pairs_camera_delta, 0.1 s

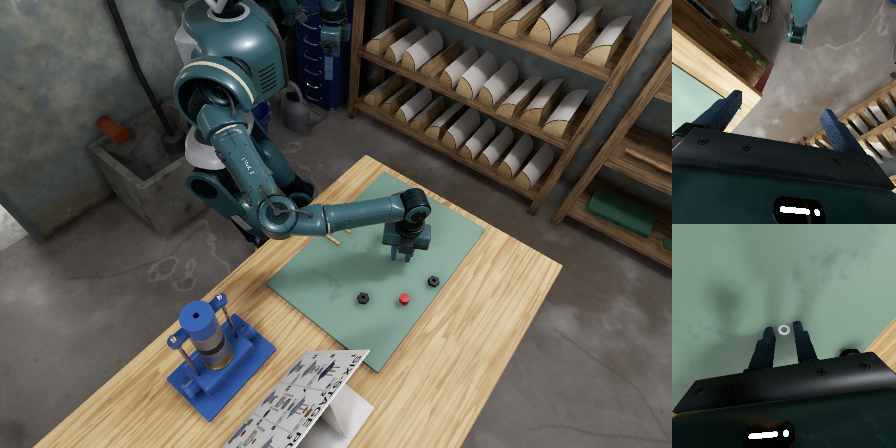R 170 84 1093, -2 60 80, 99 13 -7, 26. L -10 -457 1186, -2 61 79, 16 -78 60, 110. Base. Camera 937, 2 -61 -79

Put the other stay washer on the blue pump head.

R: position x=+0 y=+0 z=+1 rotation rx=+0.0 ry=-0.1 rz=+0.0 grip=-2 | L: position x=+0 y=+0 z=+0 | base forward=+0 left=+0 turn_left=+0.0
